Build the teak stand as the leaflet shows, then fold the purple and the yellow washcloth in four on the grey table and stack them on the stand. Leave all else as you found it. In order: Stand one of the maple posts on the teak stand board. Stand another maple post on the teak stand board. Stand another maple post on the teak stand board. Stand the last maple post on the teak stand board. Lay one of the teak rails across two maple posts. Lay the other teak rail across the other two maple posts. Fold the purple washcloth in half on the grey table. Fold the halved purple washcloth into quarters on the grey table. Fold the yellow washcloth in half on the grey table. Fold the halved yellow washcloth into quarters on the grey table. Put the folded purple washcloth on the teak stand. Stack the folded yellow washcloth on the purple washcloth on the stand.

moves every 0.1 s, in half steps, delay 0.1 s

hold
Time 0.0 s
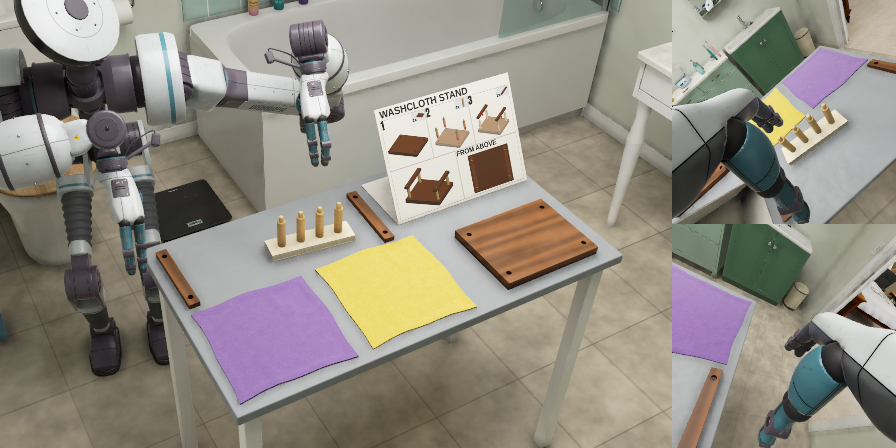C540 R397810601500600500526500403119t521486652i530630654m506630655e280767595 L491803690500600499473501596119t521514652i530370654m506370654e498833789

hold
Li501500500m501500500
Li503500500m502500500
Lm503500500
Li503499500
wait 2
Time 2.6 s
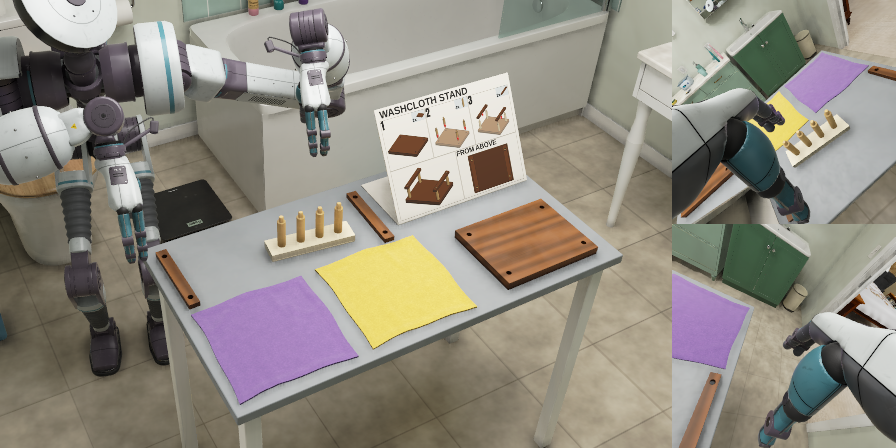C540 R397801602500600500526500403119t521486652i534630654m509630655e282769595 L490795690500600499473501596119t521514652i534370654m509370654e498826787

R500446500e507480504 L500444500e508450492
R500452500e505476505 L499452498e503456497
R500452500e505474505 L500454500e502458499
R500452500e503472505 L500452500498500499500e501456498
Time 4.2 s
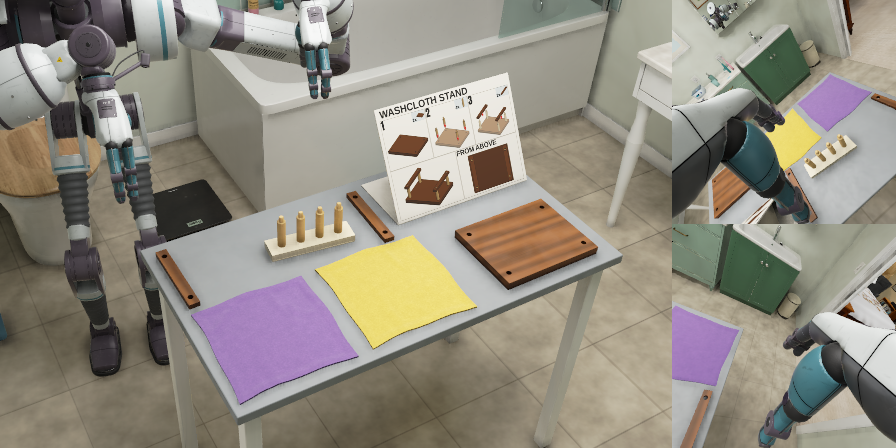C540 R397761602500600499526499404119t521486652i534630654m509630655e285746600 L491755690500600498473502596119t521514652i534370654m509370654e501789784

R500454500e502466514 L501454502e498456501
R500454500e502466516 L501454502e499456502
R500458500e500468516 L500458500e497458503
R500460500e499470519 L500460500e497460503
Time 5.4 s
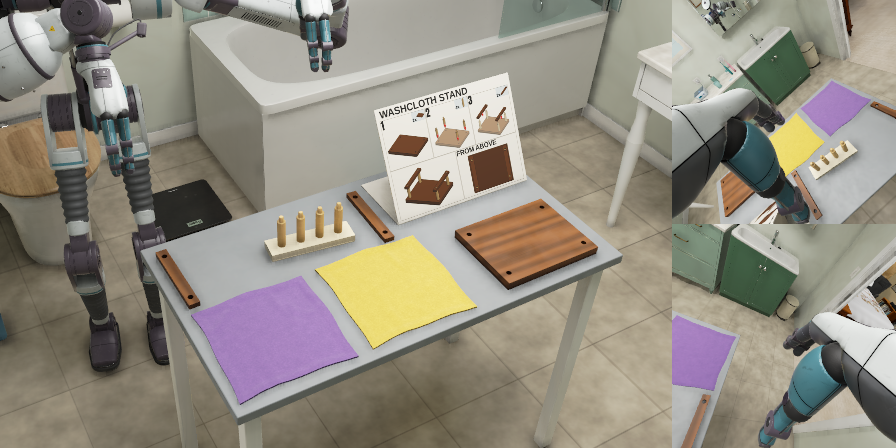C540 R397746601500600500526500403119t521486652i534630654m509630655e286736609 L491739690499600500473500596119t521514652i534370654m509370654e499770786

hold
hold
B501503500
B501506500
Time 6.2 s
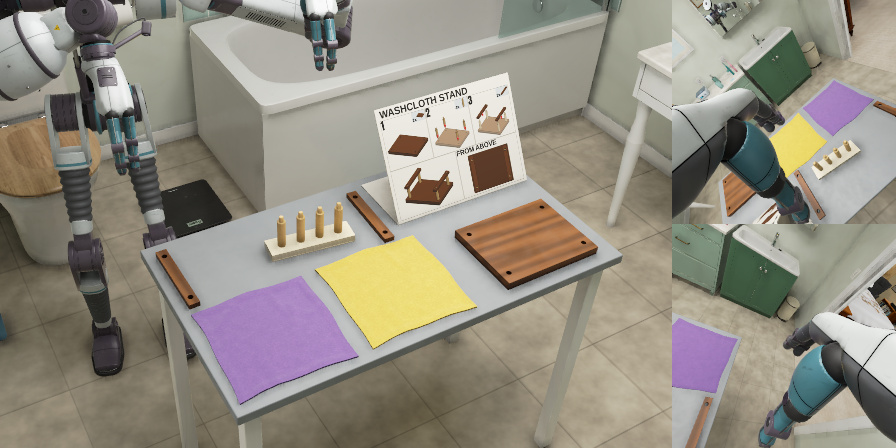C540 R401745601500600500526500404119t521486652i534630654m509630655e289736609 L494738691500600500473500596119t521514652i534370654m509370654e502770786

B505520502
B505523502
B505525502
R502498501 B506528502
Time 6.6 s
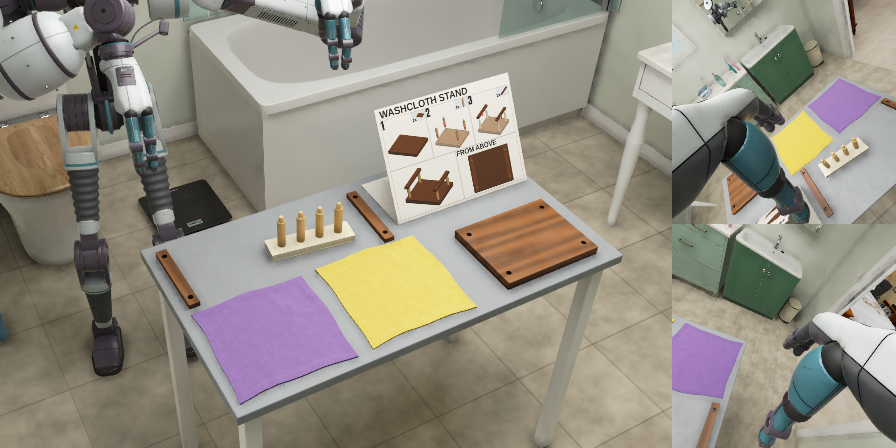C540 R410745602500600500527500404119t521486652i534630654m509630655e298736610 L503738692500600500473500596119t521514652i534370654m509370654e511770787

B506530502
B507532502
B507534502
B507535502
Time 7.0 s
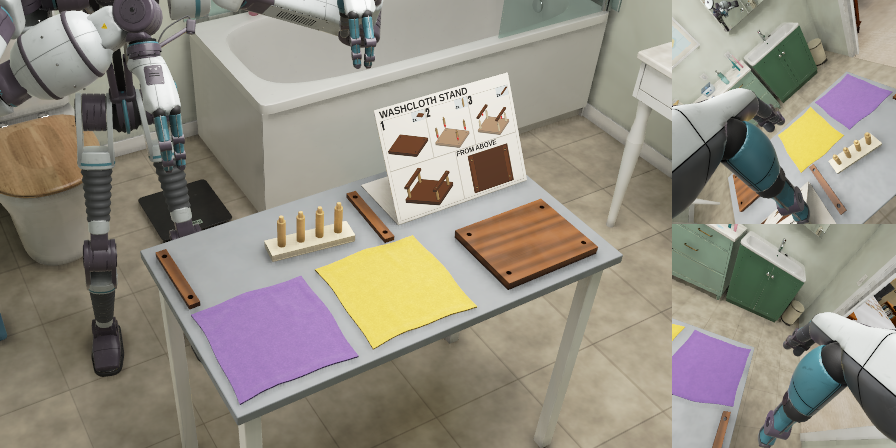C540 R423745604500600500527500404119t521486652i534630654m509630655e312735610 L516738694500600500472500596119t521514652i534370654m509370654e523770789

B508537503
B508538503
B508540503
B508540503
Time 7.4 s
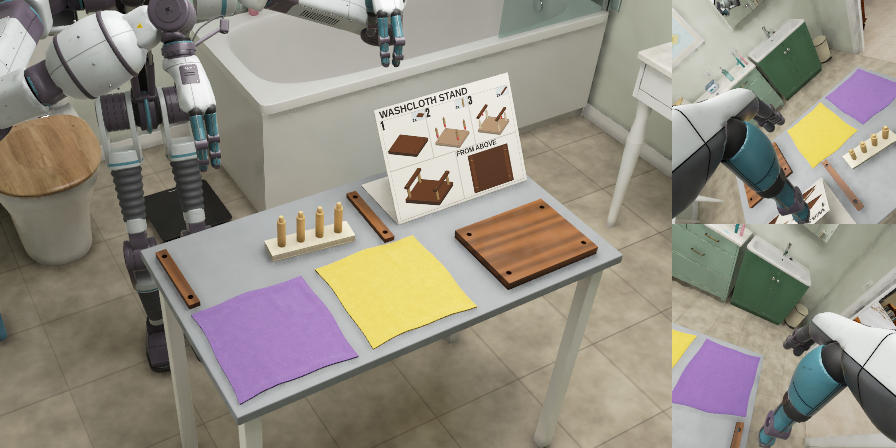C540 R440745605500600500528500404119t521486652i534630654m509630655e329735611 L532738696500600500471500596119t521514652i534370654m509370654e539770791

B509541503
B509541503
B509541503
B509541503
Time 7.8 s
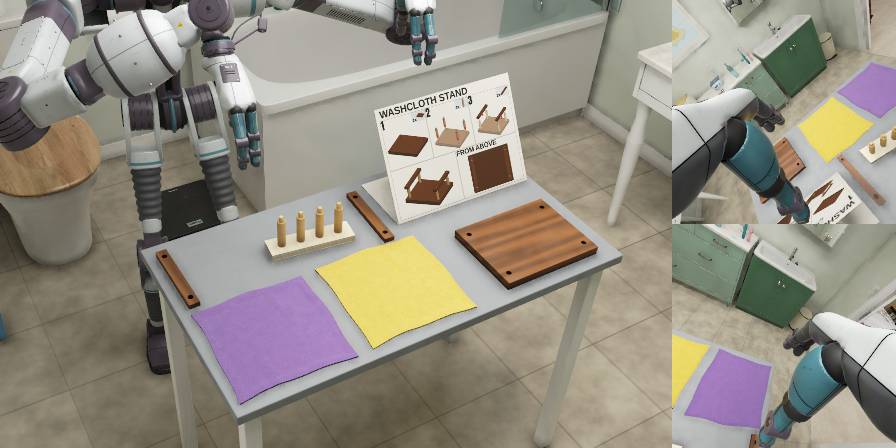C540 R459745607500600500529500404119t521486652i534630654m509630655e347735612 L550738699500600500471500596119t521514652i534370654m509370654e556770794

B508541503
B508540503
B508539502
B508539502
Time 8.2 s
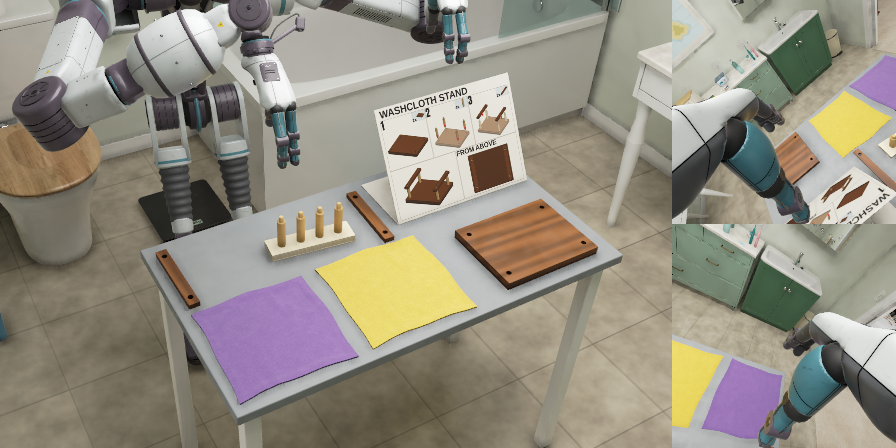C540 R478745609500600500530500405119t521486652i534630654m509630655e366735613 L568738701500600500470500595119t521514652i534370654m509370654e573770797

B508538503
B508536503
B507534502
B507532502
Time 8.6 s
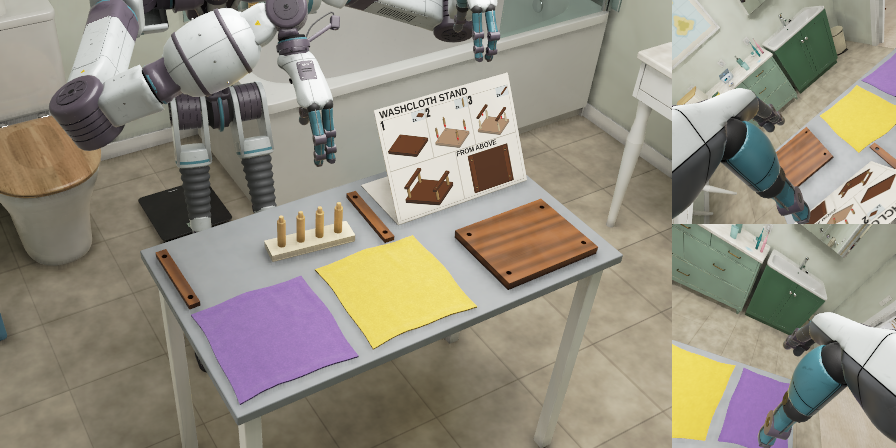C540 R495745611500600500530500405119t521486652i534630654m509630655e383735614 L584738704500600500469500595119t521514652i534370654m509370654e588770800

B506530502
B506528502
B506526502
B505524502
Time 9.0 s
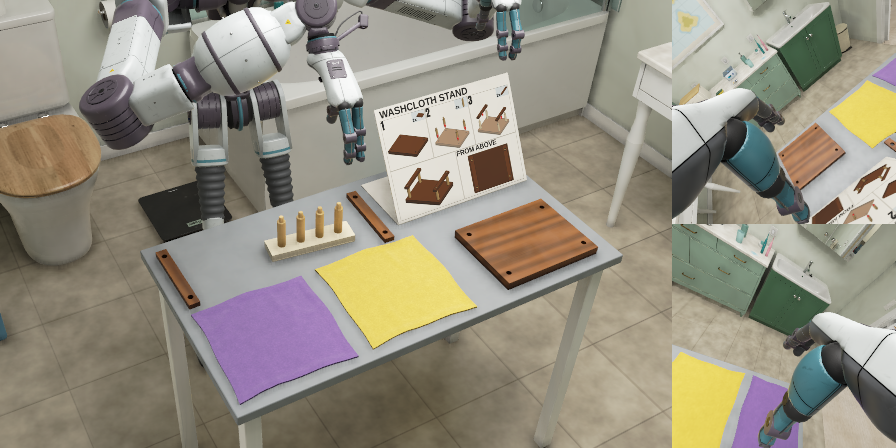C540 R509745613500600500531500405119t521486652i534630654m509630655e397735615 L598738706500600500468500595119t521514652i534370654m509370654e601770802

B504521502
B504518501
B503515501
B503512501
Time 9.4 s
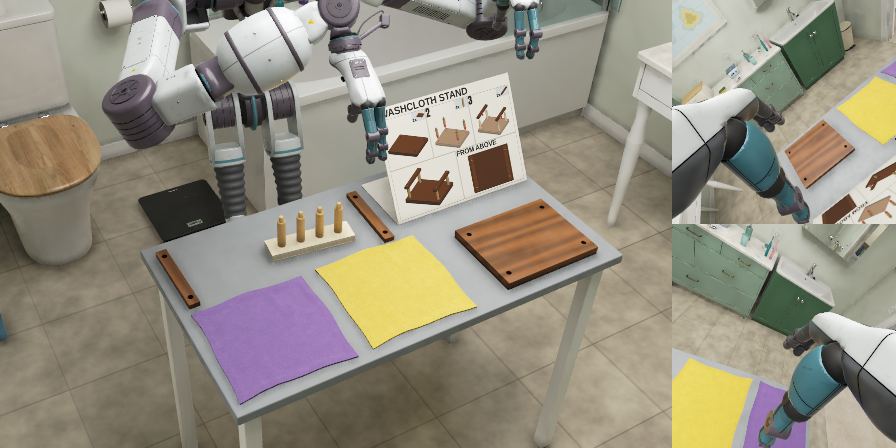C540 R519745614500600500531500405119t521486652i534630654m509630655e407735616 L608738708500600500468500595119t521514652i534370654m509370654e610770804

B502509501
B501506500
B500504500
hold
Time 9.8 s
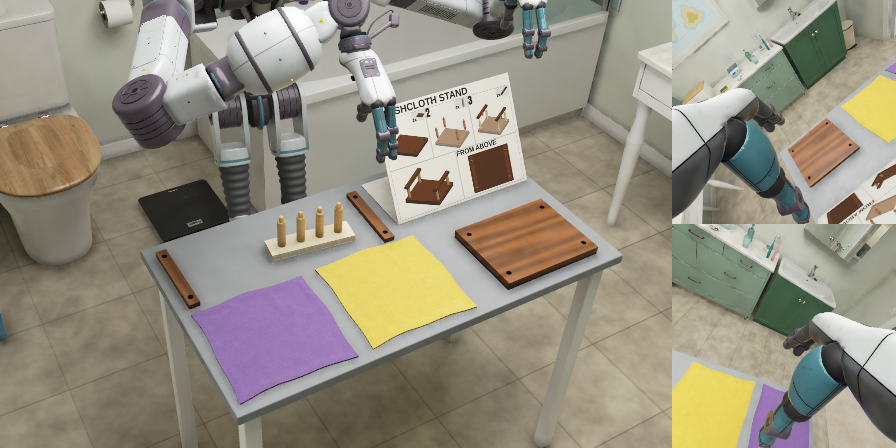C540 R523745615500600500532500405119t521486652i534630654m509630655e411735616 L612738709500600500468500595119t521514652i534370654m509370654e614770805

hold
hold
hold
hold
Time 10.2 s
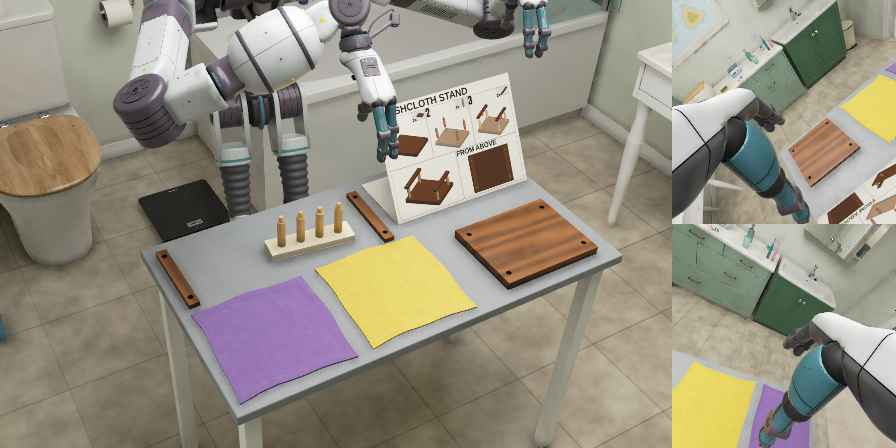C540 R524745615500600500532499405119t521486652i534630654m509630655e412735617 L612738709500600500468500595119t521514652i534370654m509370654e615770805

hold
hold
hold
R498500499i500499500 Li500501500
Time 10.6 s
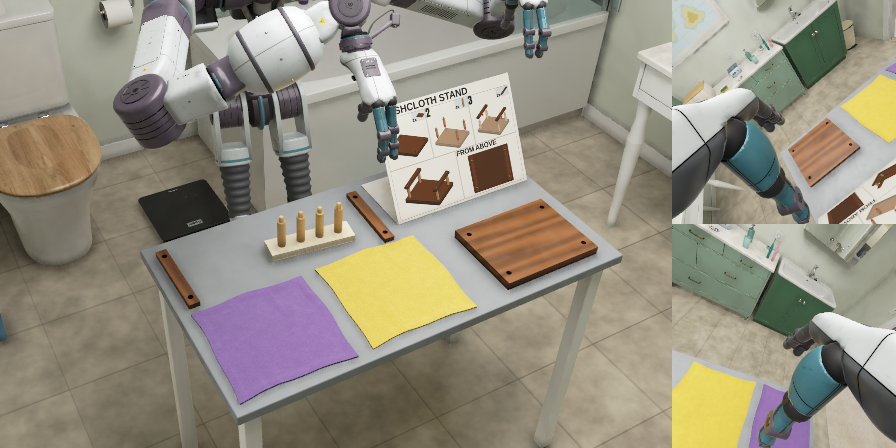C540 R524745615500600500532500405119t521486652i534630654m509630655e412735617 L612738709500600500468500595119t521514652i534370654m509370654e615770805

R482500496t500503501i500496501m500496500e475482498 L494498493t500497501i500504501m500504500e503488505
R463500491t500507501i500493501m500493500e446462498 L489496489t500493501i500507501m500507500e507474511
R434502484500498500500t500510501i500491501m500490500e403440501 L484492486t500490501i500509501m500510500e510468514
R410510480t500511500i500490500m500489500e374434509 L481492484t500489500i500510500m500511500e509468512
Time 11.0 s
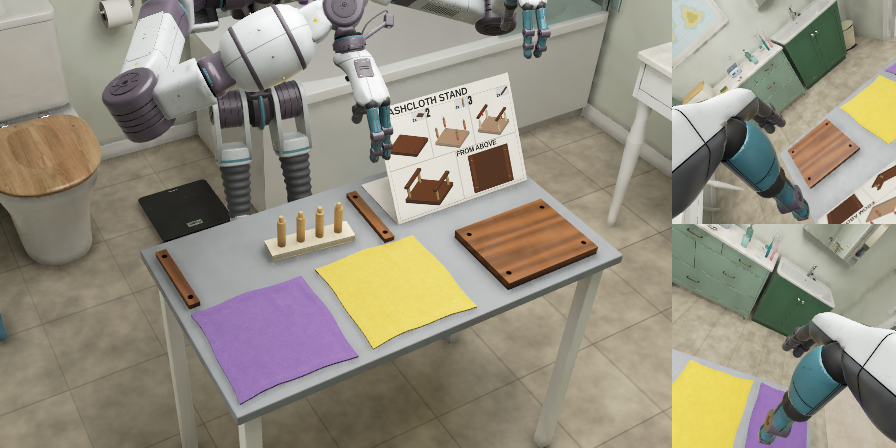C540 R519745614500600499532499405113t522491653i534624655m509625654e406732616 L611738708500600500468500595113t522509653i534376655m509375654e616768806

R394514474502496499500t500510500i500490500m500489500e364462519 L476490479t500490500i500510500m500511500
R391518473502492499500t500510500i500490500m500489500e368498527 L472488474t500490500i500510500m500511500
R391522473502492499500t500511500i500489500m500489500e372518534 L471488468500502500500t500489500i500511500m500511500
R391522473502492499500t500512500i500489500m500489500e374520542 L470488466t500488500i500511500m500511500
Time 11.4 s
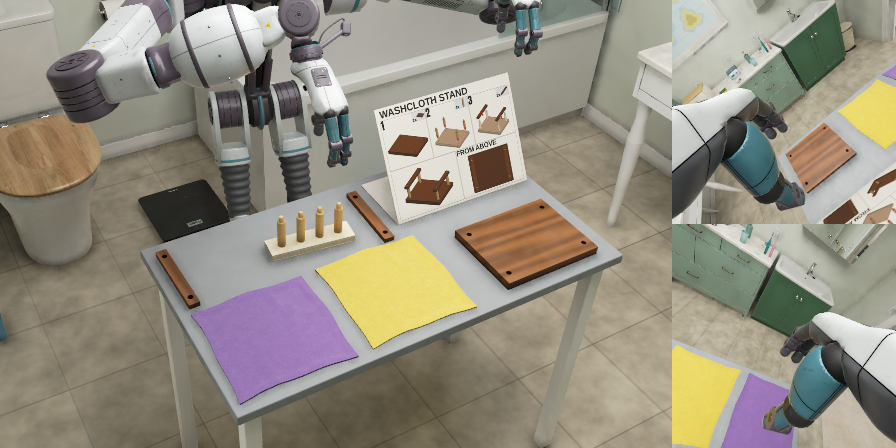C540 R497748609500600499536499407087t522504653i534611655m509611654e380724620 L606735703500600500468500595086t522496653i534389655m509389654e618760807

R394518474500492500500t500512500i500489500m500489500e377516549 L468486467t500488500i500511500m500511500
R392520477502490499500t500511500i500489500m500489500e384528556 L467486469t500489500i500511500m500511500
R392520475502490499500t500510500i500489500m500489500 L467484468t500490500i500511500m500511500
R391524473500490500500t500509500i500489500m500489500 L466484466500502500500t500491500i500511500m500511500
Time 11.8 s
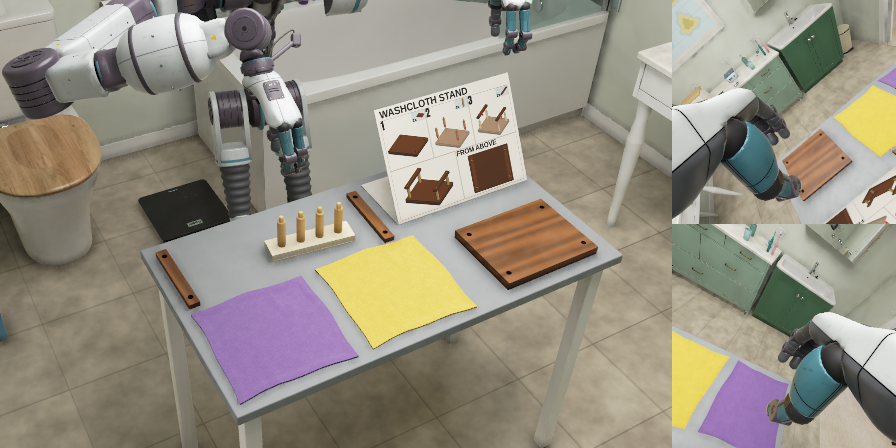C540 R475752604500600500542500409059t522518653i534597655m509598655e355728630 L599733696500600500469500595059t522482653i534403655m509403655e622750805

R393522472500490500500t500508500i500495500m500495500 L466484466t500491500i500506500m500505500
R394520474502488499500t500502500i500496500m500496500 L468486465t500492500i500506500m500505500
R392520475502488499500t500502500 L468486465t500498500m500504500
R391520473500490500500i500497500e410488588 L467484468t500498500
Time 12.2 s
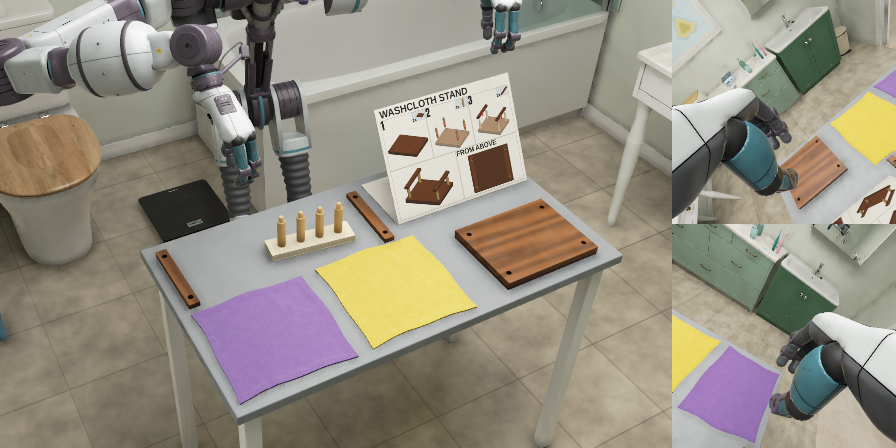C540 R452757598500600500550500413044t522526653i534589655m509590655e332731645 L592729689500600500470500595039t522472653i534412655m509411655e625735803

R391522473500490500500t500507499i499496499m500496499e420482588 L467486468t500496499i500503499m500502499
R394522474500490500500t500502500i500500499m501500500 L466484466498502501500t500499500i500500499m501500500
R394526474502490499500i500501500 L466486464t500499500i500499500
R393524472500490500500m500502500 L466484464i500499501
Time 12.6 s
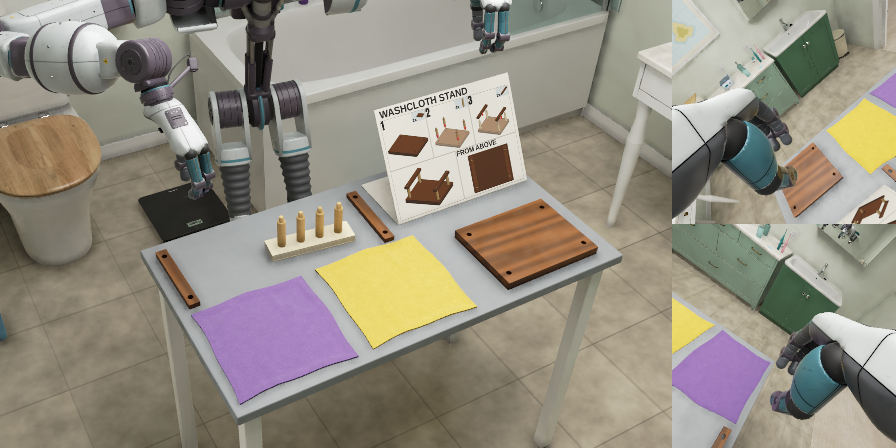C540 R429762593500600500556500417037t522529653i533586654m509587654e315728663 L585726682500600500470500596035t522470653i534415654m509414654e627718801

R394524474500490500500 L468486465
R394524474500490500500 L468488467
R394524474500492500500 L469486469500502500500
R394526474500492500500 L469486471
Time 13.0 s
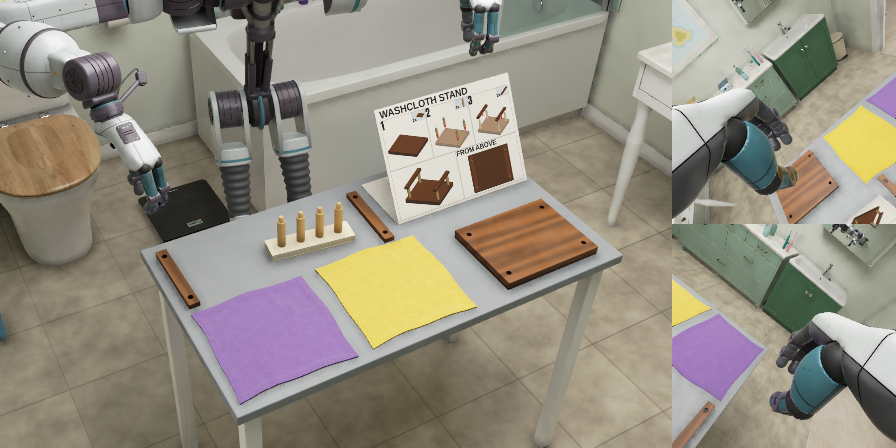C540 R407767588500600500562500422040t521528653i534588655m509589654e305725679 L578723675500600500471500596036t522470653i534414655m510413654e626701797

R394528474500494500500 L472488472
R394530474500494500500 L474490474
R401528477 L480490478
R409528479 L486492485
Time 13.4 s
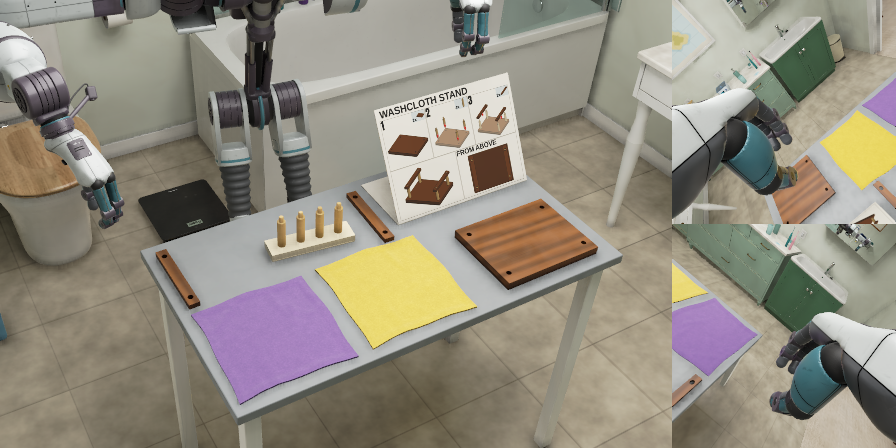C540 R385773582500600500566500425040t521528653i534588655m509589654e299721691 L572721669500600501471499596036t522470653i534414655m510413654e623687792

R433524483 L491496488
R456518489 L491496488
R480510495500500500500
hold
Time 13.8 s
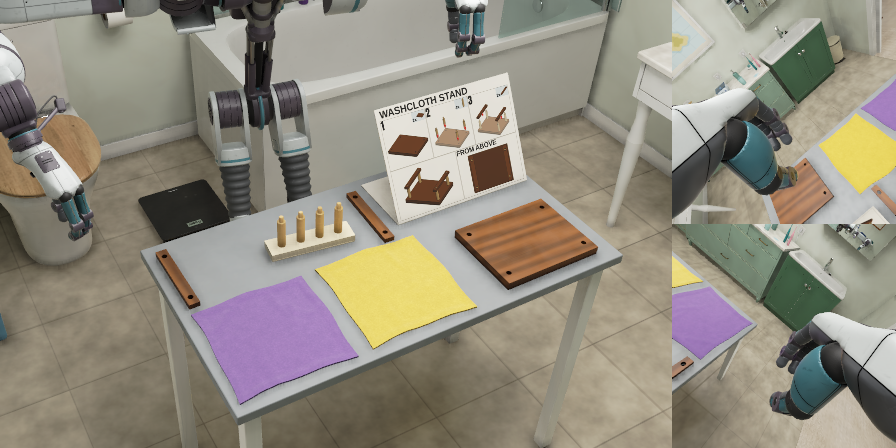C540 R372777579500600500566500425040t521528653i534588655m509589654e298719695 L570720666500600501471499596036t522470653i534414655m510413654e622681789

hold
hold
hold
hold
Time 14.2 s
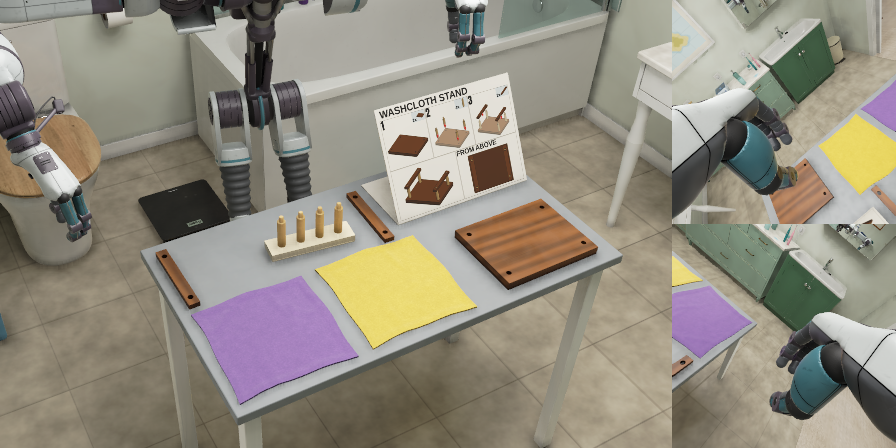C540 R371777579500600500566500425040t521528653i534588655m509589654e297719696 L570720666500600500471500596036t522470653i534414655m510413654e622681789

hold
L502502499
L504502501
L507504504499498502500e501508510
L512506507499494502500e501510512
L515508509499494504500e501514512
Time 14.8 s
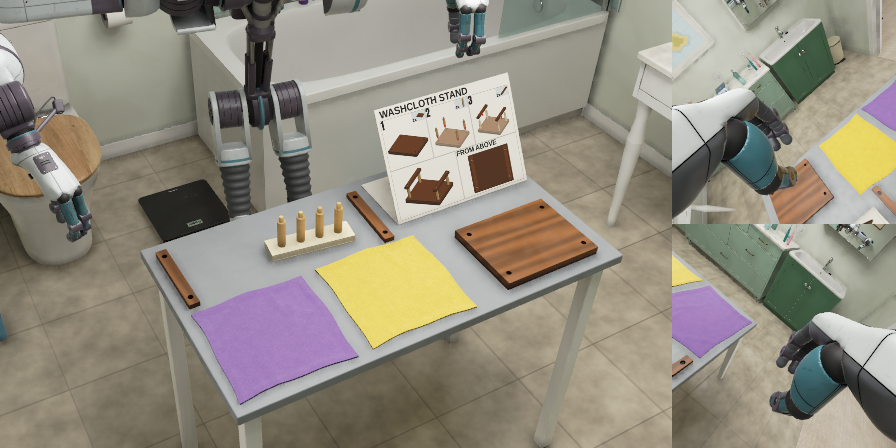C540 R371777579500600500566500425040t521528653i534588655m509589654e297719696 L570720667499600500471500596036t522470653i534414655m510413654e622682790

L517508508499492504500
L519512509499492504500
L521514509500490506500e504526515
L523518510500488508500e503524518
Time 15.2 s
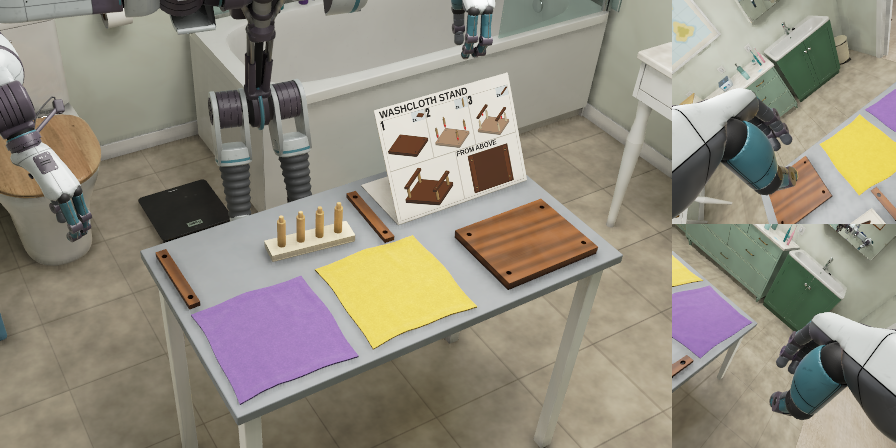C540 R371777579500600500566500425040t521528653i534588655m509589654e297719696 L574722668496600499466500594036t522470653i534414655m510413654e623686793

L524520512500488508500e505532517
L524522512500488508500e507538517
L524526512500488508500e507542517
L522526511501488510500e507544519
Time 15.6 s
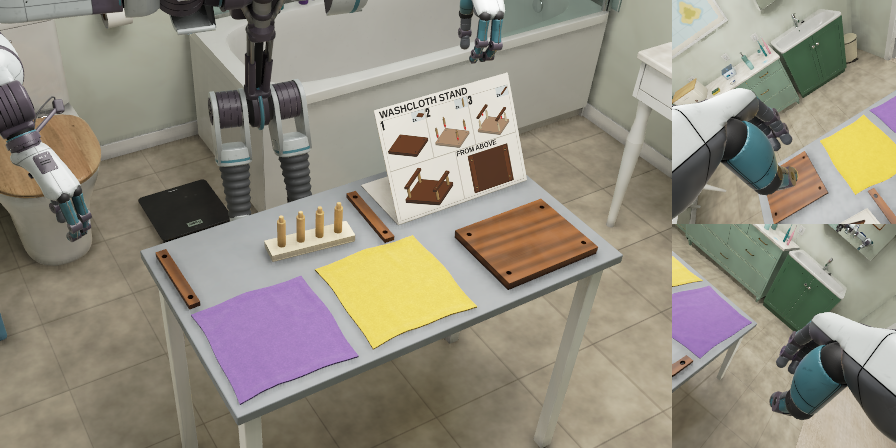C540 R371777579500600500566500425040t521528653i534588655m509589654e297719696 L578726671490599498458497591036t522470653i534414655m510413654e624693797

L520530511499486511500e507552517
L517534510499486513500e506558509
L514538507501488512500e507558504
L511540503502488514500e505556503
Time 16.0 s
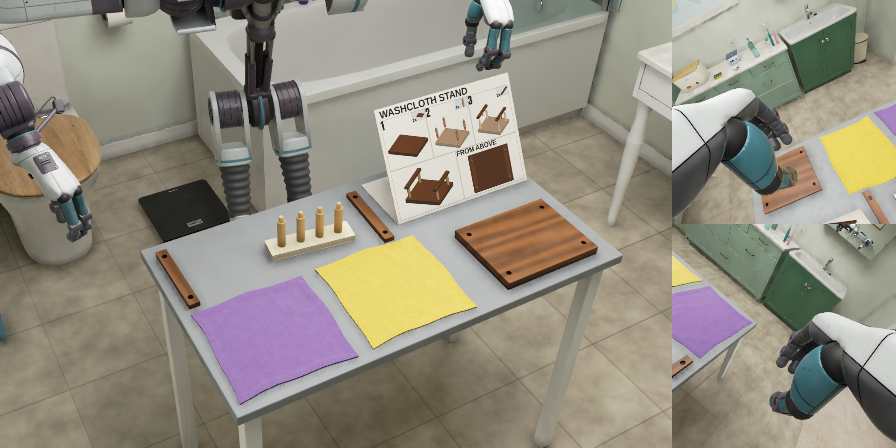C540 R371777579500600500566500425040t521528653i534588655m509589654e297719696 L582732673481598496450494586036t522470653i534414655m510413654e626705800

L506542500502488514500e506560500
L499542498500488515500e505566495
L493546496502490516500
L486546493502490516500e503570481
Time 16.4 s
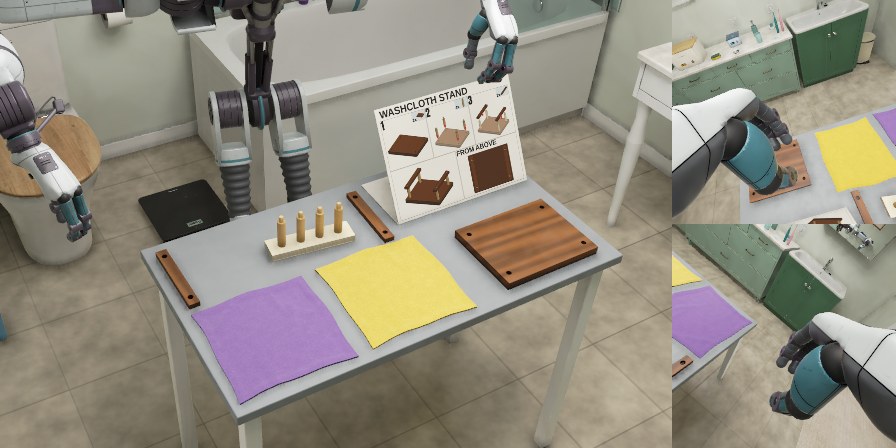C540 R371777579500600500566500425040t521528653i534588655m509589654e298719696 L583741673471596495444488582036t522470653i534414655m510413654e627719800

L480546489502492514500e504582470
L470548481502492516500e506594459
L462546475502494516500e501576456
L458546474504496515500m499500500e500566452
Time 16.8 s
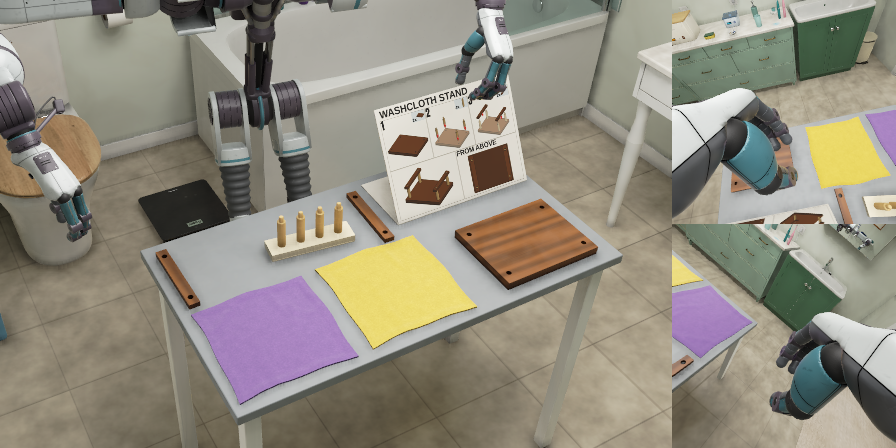C540 R371777580500600500566500425040t521528653i534588655m509589654e297719696 L578750670461592494441480578036t522470653i534414655m510413654e628734795

L449542472504498514500e498566445
L442542470504500514500e496566437
L437530465501502512500e492558432
L431532465503502510500e492554423
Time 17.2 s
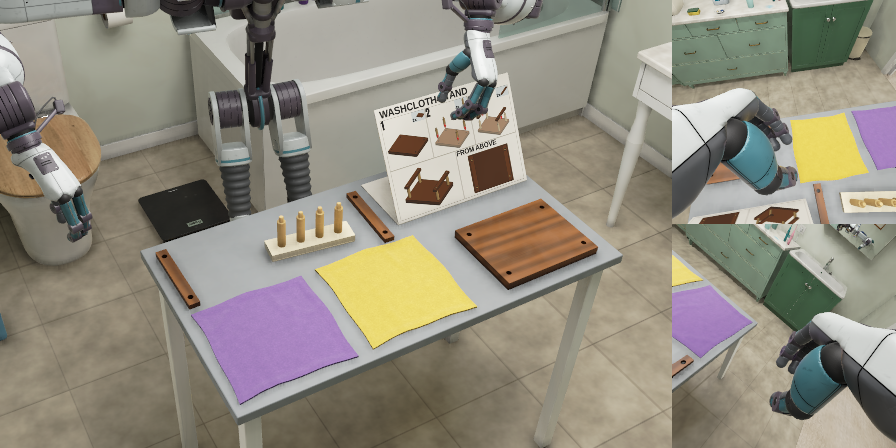C540 R372777579500600500566500425040t521528653i534588655m509589654e297719696 L567758664451587496442472577036t522470653i534414655m509413654e627748783

L424526464504504509500e492546415
L420522463504506507500e489540412
L414518465503506505500e486532409
L410514466503506503500e483524405
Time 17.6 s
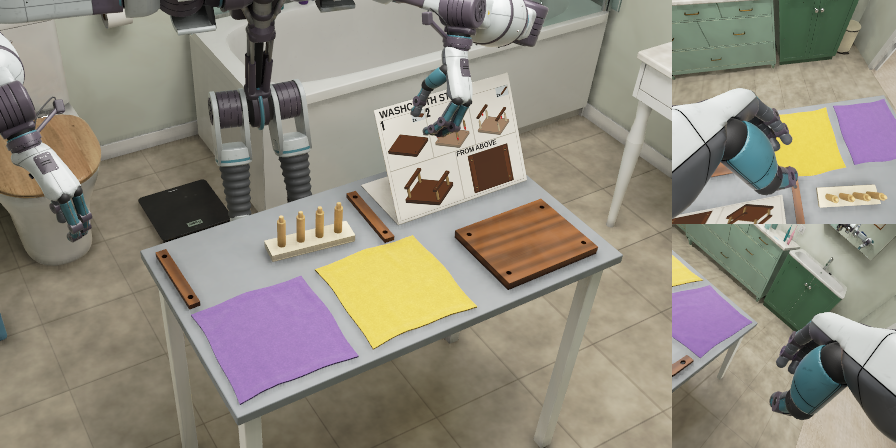C540 R372777579500600500566500425040t521528653i534588655m509589654e298719696 L551764657446584500447466578036t522470653i534414655m509413654e625758766

L409512468502508501500e481518404
L407508471502510499500e478510402
L406506475503510497500e478504400
L408504479503510495500e476496401
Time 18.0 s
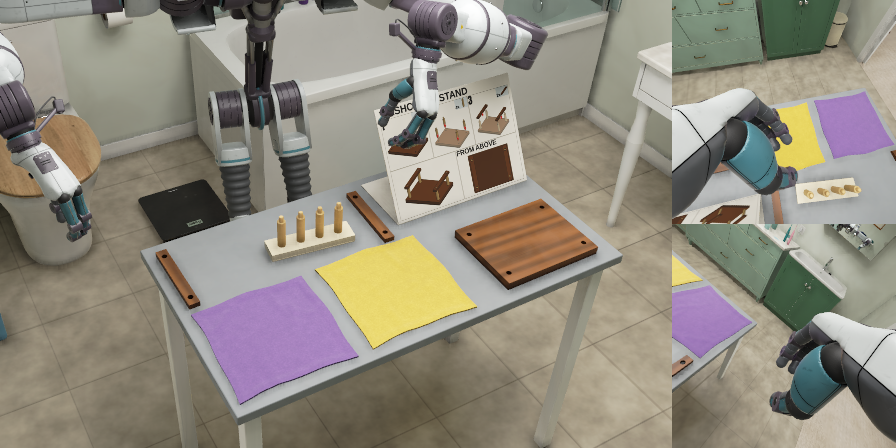C540 R371777579500600500566500425040t521528653i534588655m509589654e298719696 L532766651445584505452464580036t522470653i534414655m509413654e621762746

L409504483500510494500e472488402
L410502487500510492500e470482404
L415502492499510490500e469474407
L420500494499508488500e466468412
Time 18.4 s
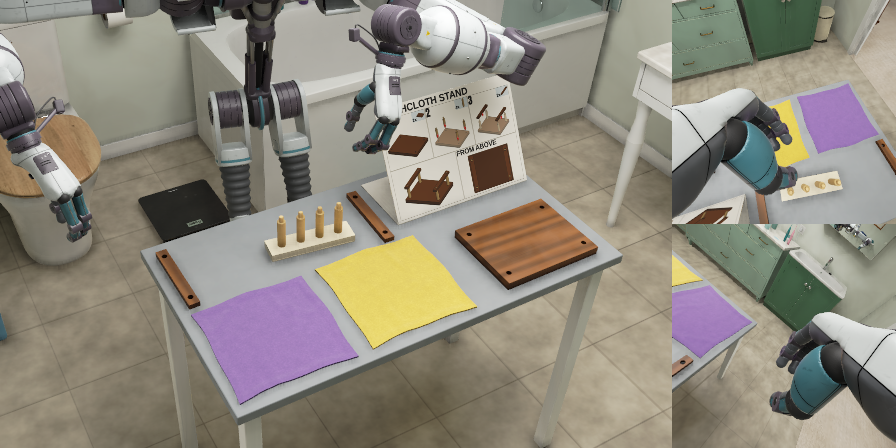C540 R372777579500600500566500425040t521528653i534588655m509589654e298719695 L513767647450586510456465583036t522470653i534414655m509413654e615760724

L423502498499508488500e465466414
L427502499498508486500e463460417
L434506501498508486500e463458423
L440502501496508485500e462452427
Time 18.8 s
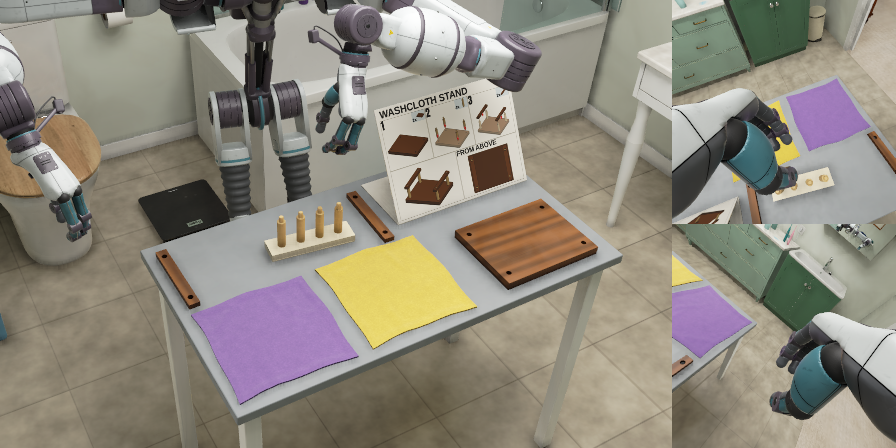C540 R371778579500600500566500425040t521528653i534588655m509589654e298719695 L497768647459590512458469585036t522470653i534414655m509413654e608753706

L445504504496508485500e462452434
L450504505496508485500e461452438
L456504505493506483500e460450444
L462506506493506483500e461450448
